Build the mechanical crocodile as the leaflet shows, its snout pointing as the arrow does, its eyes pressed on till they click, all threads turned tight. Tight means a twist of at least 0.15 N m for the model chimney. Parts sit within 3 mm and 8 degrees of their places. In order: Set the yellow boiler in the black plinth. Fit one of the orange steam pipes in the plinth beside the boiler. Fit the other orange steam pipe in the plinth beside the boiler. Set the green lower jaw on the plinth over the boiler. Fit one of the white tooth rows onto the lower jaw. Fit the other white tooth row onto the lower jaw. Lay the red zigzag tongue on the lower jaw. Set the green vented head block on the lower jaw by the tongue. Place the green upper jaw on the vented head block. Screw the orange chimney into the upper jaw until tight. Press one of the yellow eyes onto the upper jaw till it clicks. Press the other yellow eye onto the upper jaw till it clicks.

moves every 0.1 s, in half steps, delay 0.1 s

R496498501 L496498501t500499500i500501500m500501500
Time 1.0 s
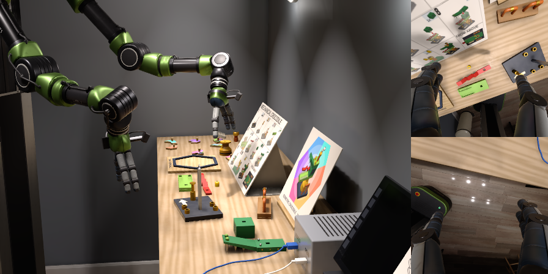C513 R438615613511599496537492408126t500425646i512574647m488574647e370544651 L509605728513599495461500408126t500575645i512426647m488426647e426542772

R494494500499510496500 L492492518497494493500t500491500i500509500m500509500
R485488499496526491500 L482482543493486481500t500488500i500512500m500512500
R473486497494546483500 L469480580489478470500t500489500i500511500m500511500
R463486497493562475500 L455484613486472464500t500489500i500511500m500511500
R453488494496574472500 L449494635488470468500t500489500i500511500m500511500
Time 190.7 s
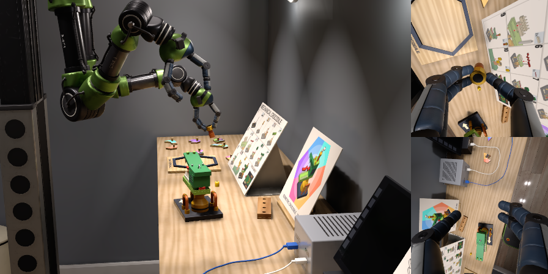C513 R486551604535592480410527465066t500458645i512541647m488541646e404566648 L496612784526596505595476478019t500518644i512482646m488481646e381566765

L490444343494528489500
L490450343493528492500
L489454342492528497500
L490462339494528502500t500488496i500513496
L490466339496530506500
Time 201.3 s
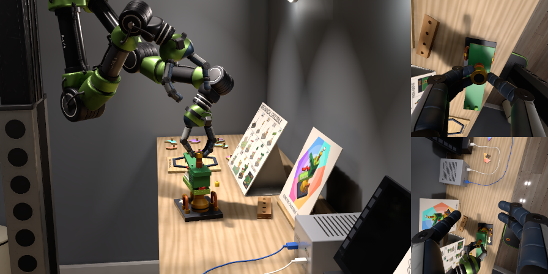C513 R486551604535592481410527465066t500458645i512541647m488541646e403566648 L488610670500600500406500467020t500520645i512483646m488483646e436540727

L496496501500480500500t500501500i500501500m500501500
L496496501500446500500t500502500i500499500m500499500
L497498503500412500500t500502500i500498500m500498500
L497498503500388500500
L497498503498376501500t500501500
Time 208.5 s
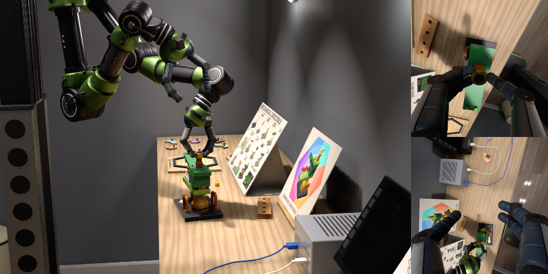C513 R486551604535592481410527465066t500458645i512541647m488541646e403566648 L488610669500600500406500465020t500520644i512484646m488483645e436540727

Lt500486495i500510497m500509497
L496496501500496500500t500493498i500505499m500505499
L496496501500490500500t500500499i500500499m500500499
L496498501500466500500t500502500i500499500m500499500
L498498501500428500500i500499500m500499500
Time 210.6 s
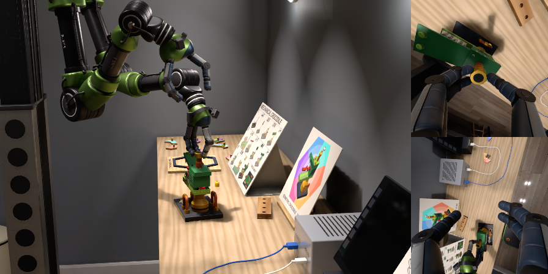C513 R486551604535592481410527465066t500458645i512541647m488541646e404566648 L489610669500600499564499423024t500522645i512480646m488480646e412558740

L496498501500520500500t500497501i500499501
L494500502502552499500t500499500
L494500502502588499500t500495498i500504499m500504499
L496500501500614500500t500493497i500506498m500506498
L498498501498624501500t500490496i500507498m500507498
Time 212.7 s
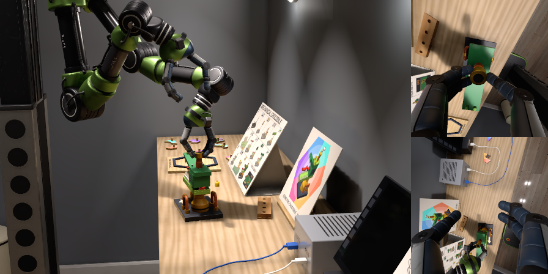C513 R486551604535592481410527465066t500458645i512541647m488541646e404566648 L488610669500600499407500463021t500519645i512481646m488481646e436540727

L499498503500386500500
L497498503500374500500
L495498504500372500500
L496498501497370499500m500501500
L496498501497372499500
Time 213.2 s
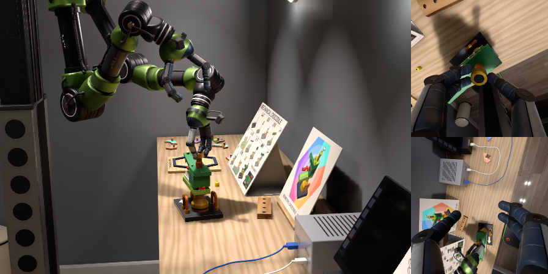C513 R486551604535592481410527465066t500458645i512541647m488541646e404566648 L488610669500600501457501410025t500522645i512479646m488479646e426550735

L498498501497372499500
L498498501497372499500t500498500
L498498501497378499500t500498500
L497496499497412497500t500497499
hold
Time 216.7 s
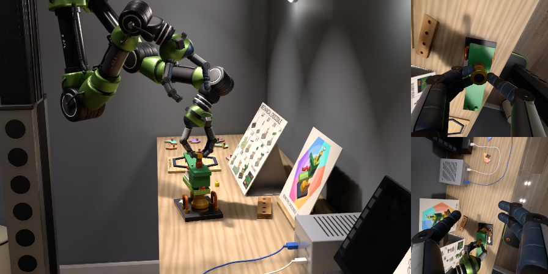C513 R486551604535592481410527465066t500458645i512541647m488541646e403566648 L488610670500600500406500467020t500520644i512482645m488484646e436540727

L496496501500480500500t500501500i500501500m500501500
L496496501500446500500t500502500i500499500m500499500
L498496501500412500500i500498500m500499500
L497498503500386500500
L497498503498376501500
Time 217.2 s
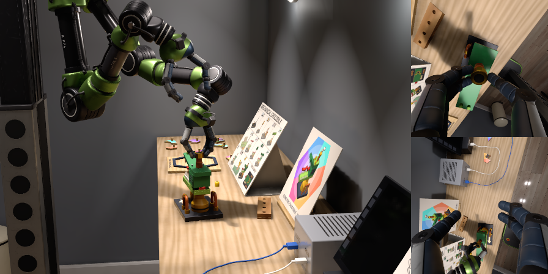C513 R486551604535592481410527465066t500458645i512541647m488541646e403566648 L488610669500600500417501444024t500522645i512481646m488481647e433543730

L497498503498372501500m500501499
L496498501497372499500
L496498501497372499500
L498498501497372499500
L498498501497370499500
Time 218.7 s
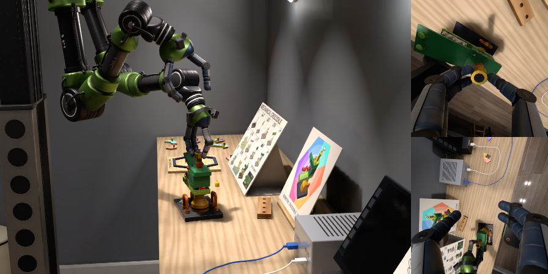C513 R486551604535592481410527465066t500458645i512541647m488541646e404566648 L488610669500600500563500422026t500523645i512481646m488480646e412558740

L499498503500570500500t500499500i500502500m500500501
L498498501500602500500t500493498i500504499m500505499
L500498500500620500500t500486495i500509496m500511496
L497498499498628501500t500482493i500513495m500514495
L498498501498630501500m500510496
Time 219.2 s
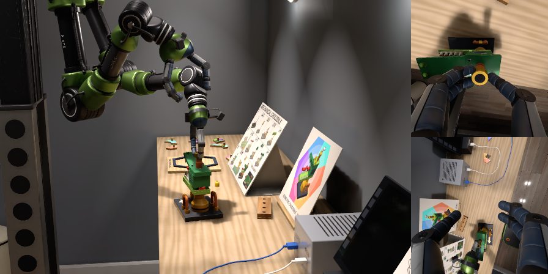C513 R486551604535592481410527465066t500458645i512541647m488541646e404566648 L488610670500600501509501400021t500522645i512484646m488484646e417556740

L496496501496630501500m500510497
L496496501498630501500t500485495
L496496501498630501500
L496496501498630501500t500487496i500511496m500508497
L496496501499606503500t500486496i500512496m500509497
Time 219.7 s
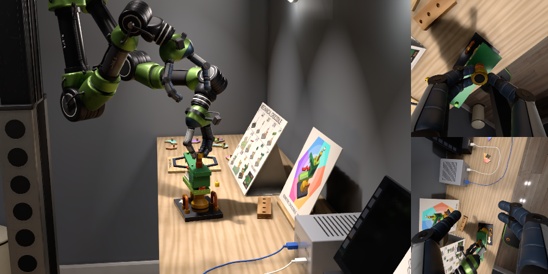C513 R486551604535592481410527465066t500458645i512541647m488541646e404566648 L488610670501600500425501433020t500521644i512484646m488484646e430547733

L496496501499566503500t500485495m500510497
Lt500488496i500511496m500508497
Lt500490497i500509497m500507498
hold
hold
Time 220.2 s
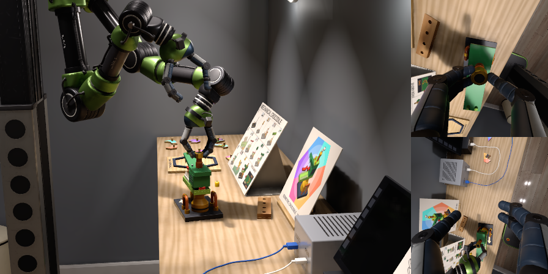C513 R486551604535592481410527465066t500458645i512541647m488541646e403566648 L488610670500600500406500466020t500521645i512483646m488483646e436539727

L496496501500494500500t500493498i500507498m500505499
L496496501500482500500t500497499i500503499m500502499
L498498501500448500500t500501500i500499500m500499500
L498498501500412500500t500502500i500498500m500498500
L496498501500386500500t500502500
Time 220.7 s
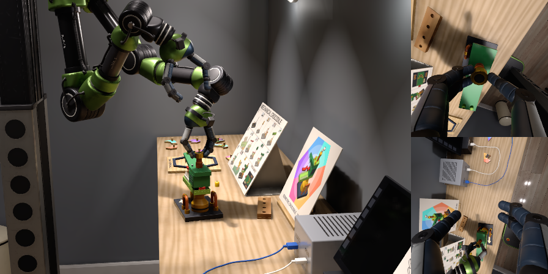C513 R486551604535592481410527465066t500458645i512541647m488541646e403566648 L489610669500600500413500451023t500522645i512482647m488482646e435541728

L496498501498376501500
L496498501497372499500
L496498501497372499500t500498500
L496498501497370499500
L498498501497370499500
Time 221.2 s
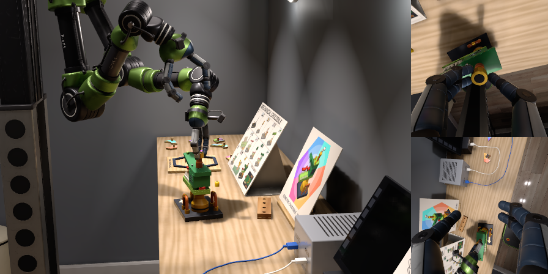C513 R486551604535592481410527465066t500458645i512541647m488541646e404566648 L489610670500600501484501401025t500523645i512481647m488481646e423552737

L498498501497370499500
L497496499497378499500
L497496499497414497500
L497498499499452496500
L498498501499482498500t500498499
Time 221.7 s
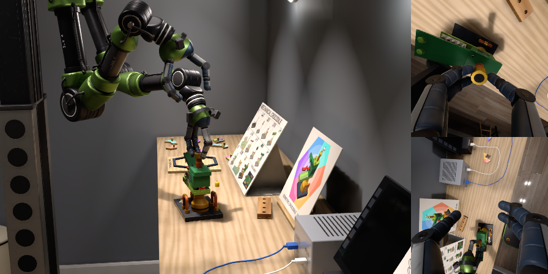C513 R486551604535592481410527465066t500458645i512541646m488541646e404566648 L489610669500600500560500420024t500522645i512481647m488481646e413558740

L498498501t500499500
hold
hold
L498498501500506500500t500497499i500504499m500503499
L498498501500520500500t500492497i500507498m500507498
L496498501500554500500t500488496i500511497m500510497
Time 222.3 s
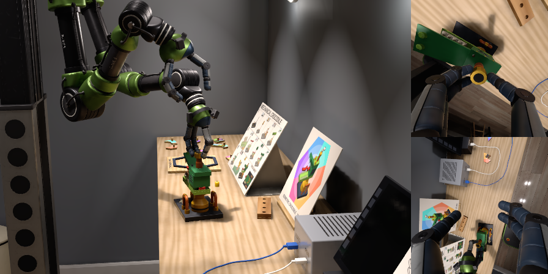C513 R486551604535592481410527465066t500458645i512541647m488541646e404566648 L489610669500600500563500423024t500521645i512480647m488480646e412558740

L496498501500588500500i500511496m500510497
L498498501500612500500t500488496
L498498501498624501500t500490497i500509497m500507498
L498498501497628499500t500489497m500508498
L498498501497630499500t500488496i500511497m500509497
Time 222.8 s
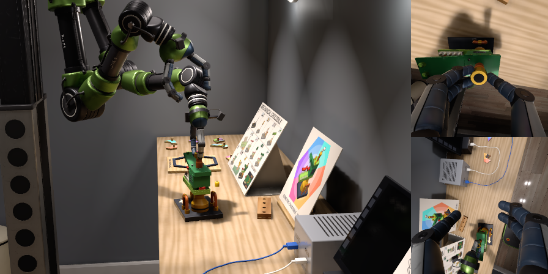C513 R486551604535592481410527465066t500458645i512541647m488541646e404566648 L488610669500600501518501402020t500520644i512483646m488483646e418555739

L498498501498630501500t500486495i500512496m500511496
L498498501498630501500t500486494i500513495
L499498503499630503500
L498498501501624502500t500486495
L498498501501588502500
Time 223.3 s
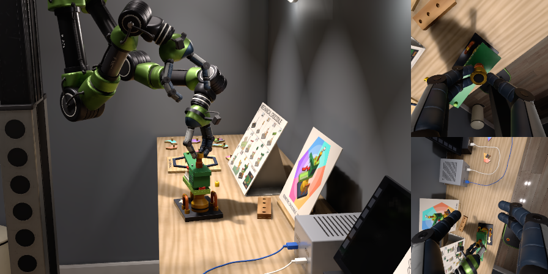C513 R486551604535591480410527465066t500458645i512541647m488541646e404566648 L488610669501600500426501433019t500519644i512483646m488483646e431546732

L498496501501548502500
hold
L498498501500506500500
hold
hold
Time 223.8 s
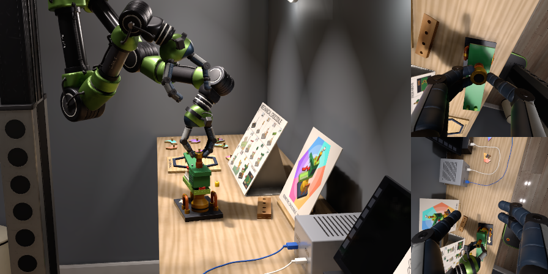C513 R486551604535592481410527465066t500458645i512541647m488541646e404566648 L488610669500600499406499466019t500519644i512483646m488483646e436539726

hold
L498498501502494499500t500493498i500506498m500506498
L498498501502480499500t500501500i500501500m500501500
L500498500501446497500t500501500i500499500m500499500
L501498502499410498500t500502500i500498500m500498500
L499498503500386500500
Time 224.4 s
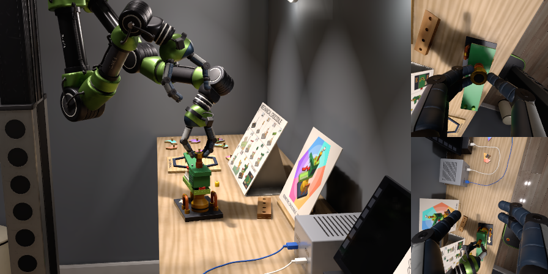C513 R486551604535592481410527465066t500458645i512541646m488541646e404566648 L488610669500600500410500457022t500521645i512482646m488481646e435541728

L497498503498374501500
L497498503498372501500
L496498501497372499500
L496498501497372499500
L496498501497370499500
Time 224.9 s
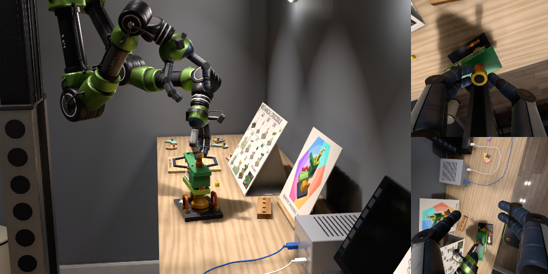C513 R486551604535592481410527465066t500458645i512541647m488541646e404566648 L489610669500600501475501403025t500523645i512480646m488480646e423552737

L496498500497370499500t500499499
L497498499497378499500
L499498498497414499500
L497498499499452498500t500499500
L498498501499482498500
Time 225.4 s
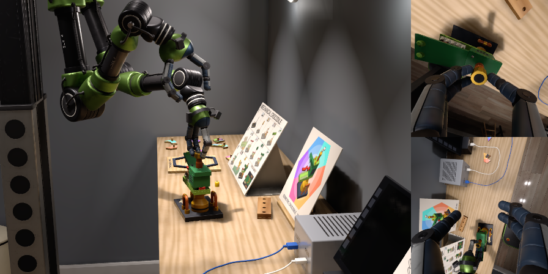C513 R486551604535592481410527465066t500458645i512541647m488541646e404566648 L489610669499600500557500418025t500522644i512480646m488480646e413558740

L498498501t500499501
Lt500499500
Lm500501500
L496498501500504500500t500498501i500499500m500499500
L497498503500510500500
L497498503500534500500t500501501
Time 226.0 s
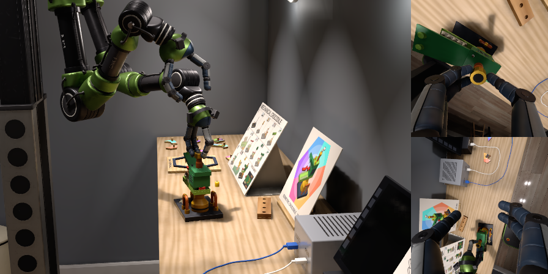C513 R486551604535592481410527465066t500458645i512541647m488541646e404566648 L489610669500600499563499422024t500521644i512480646m488479646e412558740

L497500503500570500500t500497499i500505499m500504499
L497500503500602500500t500490496i500510498m500509498
L498498501500620500500t500484493i500513496m500513496
L496498501500628500500
L496498501498630501500t500484494i500511497m500511497
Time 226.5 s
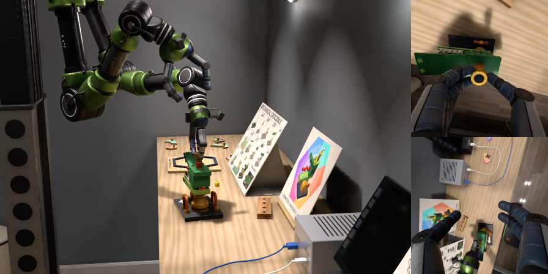C513 R486551604535592481410527465066t500458645i512541647m488541646e404566648 L489610669500600501518501402020t500520645i512483646m488482645e417556740

L496496501498630501500i500511496
L497496503498630501500
L499496503498630501500
L499498503499630503500
L497496503499608503500
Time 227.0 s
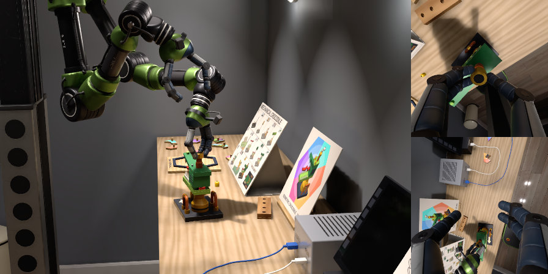C513 R486551604535592481410527465066t500458645i512541647m488541646e404566648 L488610669501600500432501426020t500520644i512483646m488483646e429547733

L497496503499568503500
L497496503501532502500
hold
hold
hold
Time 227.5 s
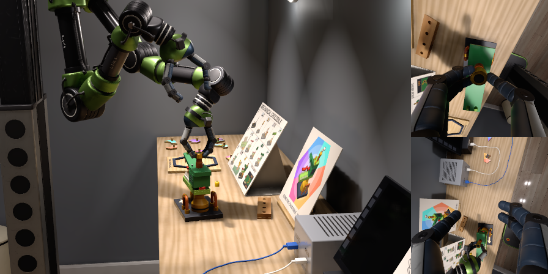C513 R486551604535592481410527465066t500458645i512541647m488541646e404566648 L488610669500600499406500466020t500520644i512483646m488483646e436539727

L498496501500492500500t500488496i500508497m500508497
L498496501500480500500t500496499i500503499m500503499
L498498501500446500500t500501500i500499500m500499500
L498498501500412500500t500502500i500498500m500498500
L496498501500388500500
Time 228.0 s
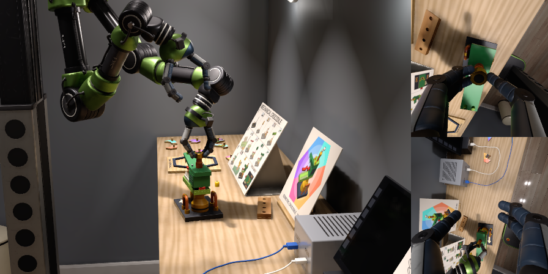C513 R486551604535592481410527465066t500458645i512541647m488541646e404566648 L488610669500600500410500456022t500521645i512483646m488482646e435541728

L496498501498376501500
L496498501498372501500
L496498501497370499500
L496498501497372499500
L496498501497372499500
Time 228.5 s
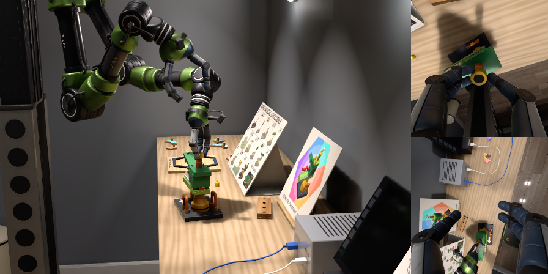C513 R486551604535592481410527465066t500458645i512541647m488541646e404566648 L489610669500600501475501403025t500522645i512481646m488480646e423552737

L496498501497372499500t500499500
L497498499499378498500
L497498499499412496500
L497498499499452496500
hold
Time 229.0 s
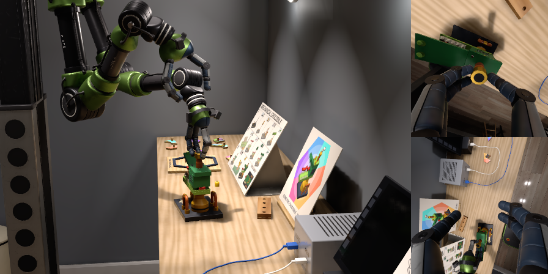C513 R486551604535592481410527465066t500458645i512541647m488541646e404566648 L488610669499600500553501415024t500522645i512481646m488480646e413558740

hold
hold
hold
L498500501500506500500t500497501i500499501m500503501
L499500503500518500500
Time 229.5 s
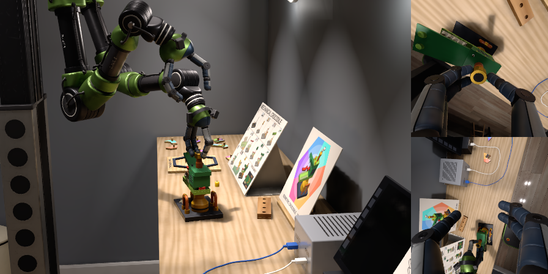C513 R486551604535592481410527465066t500458645i512541647m488541646e404566648 L489610669500600500564499423024t500522645i512480646m488480646e412558740

L497500503500552500500t500496500m500504500
L497500503500588500500t500497499i500504499m500502499
L499500503500614500500t500491496i500508497m500506497
L499500503500626500500t500484493i500513496m500510496
L499498503498630501500t500484493i500512496m500511496
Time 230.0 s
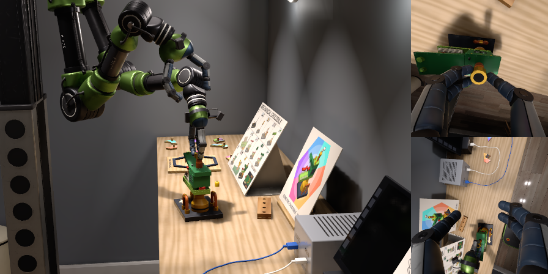C513 R486551604535592481410527465066t500458645i512541647m488541646e404566648 L488610669500600501527501404021t500520645i512481646m488482646e416557740

L499498503498630501500t500484493m500512496
L499498503498630501500
L499498503498630501500
L501498502498630501500
L501496502499624503500
